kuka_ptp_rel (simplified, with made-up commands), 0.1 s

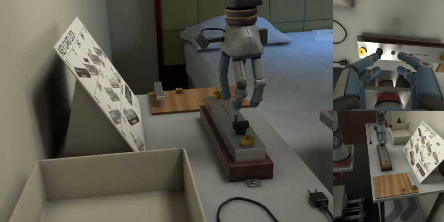R joints -7 5 134 -2 41 91, 653 36 930, 0 -2 -100, 12 -99 2, 41, tips 18 -29 146, 18 28 146, -18 28 146, -18 -28 146. Torso joints 341. Camera 855 799 1205, -6 -93 -36, -99 9 -5

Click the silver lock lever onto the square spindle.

PTP_REL {A1 3.65, A2 1.26, A3 -1.12, A4 -0.25, A5 -0.32, A6 -8.78}
GRIP(47.0)
